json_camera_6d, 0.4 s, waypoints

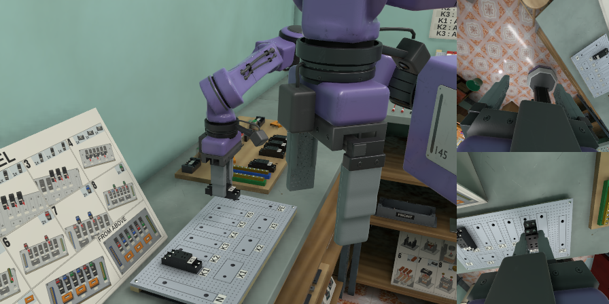R -13 75 1001, 0 92 40, 39 -37 84, 22. L 91 47 452, -1 92 39, -28 -37 88, 94. Camera 549, 1 -92 -39
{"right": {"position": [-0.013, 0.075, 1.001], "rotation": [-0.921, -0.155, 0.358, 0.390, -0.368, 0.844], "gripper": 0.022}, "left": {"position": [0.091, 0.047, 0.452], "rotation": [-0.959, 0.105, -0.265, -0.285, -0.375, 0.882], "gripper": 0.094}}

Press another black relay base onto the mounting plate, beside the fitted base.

{"right": {"position": [-0.060, 0.124, 0.892], "rotation": [-0.914, -0.168, 0.369, 0.405, -0.356, 0.842], "gripper": 0.000}, "left": {"position": [0.091, 0.047, 0.452], "rotation": [-0.958, 0.106, -0.265, -0.286, -0.375, 0.882], "gripper": 0.094}}
